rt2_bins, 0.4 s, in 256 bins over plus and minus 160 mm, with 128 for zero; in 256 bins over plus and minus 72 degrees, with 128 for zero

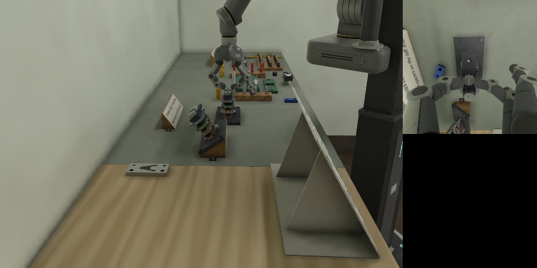R 429 268 123, 0 1 -100, -79 -62 0, 19, tips 0 -24 159, 30 95 177, 0 19 161, -30 94 176. Base. Camera -601 1374 552, 68 -63 -38, -69 -73 -3

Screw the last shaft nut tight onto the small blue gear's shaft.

0 128 128 128 128 128 124 249 128 128 128 128 128 128 128 128 128 128 128 128 128 128 128
